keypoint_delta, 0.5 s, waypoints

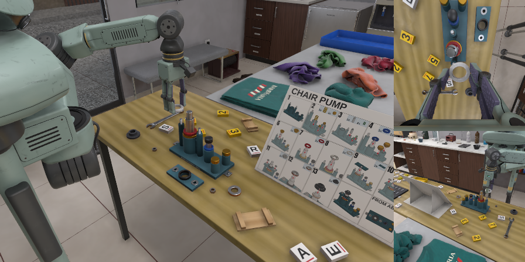R -77 411 803, 0 100 0, -71 0 -71, 44. Base. Camera 598, -1 54 84, 100 2 0

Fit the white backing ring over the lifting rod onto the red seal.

R543496485495499494507500506 B500500500
